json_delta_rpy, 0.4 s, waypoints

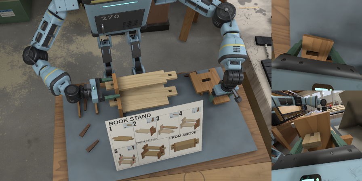R 471 -90 169, 0 100 -8, 100 1 1, 85. L 580 441 56, 0 0 -100, 3 -100 0, 88. Base. Camera 1063 -108 1227, -46 9 -88, 20 98 0

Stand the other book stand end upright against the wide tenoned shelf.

{"right": {"position": {"x": 0.1, "y": -3.9, "z": -8.7}, "rotation": {"roll": -1.0, "pitch": -0.2, "yaw": 0.0}, "grip": 0.68}, "left": {"position": {"x": -0.2, "y": -1.8, "z": -1.0}, "grip": 0.75}}
